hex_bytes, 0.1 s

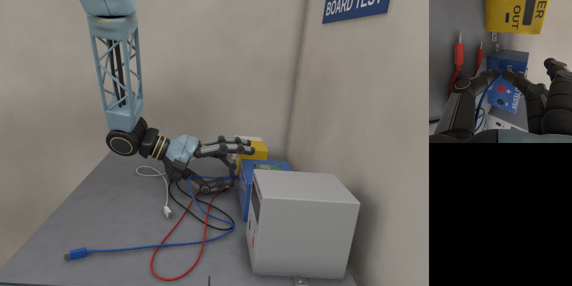R 61 327 784, 93 36 5, 36 -93 1, 0, tips 0 -12 175, 30 94 176, 0 11 176, -30 94 176. Camera 378, 2 29 96, 100 -7 0

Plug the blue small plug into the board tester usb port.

800800800800800800FFF800800800800800800800800800800800800
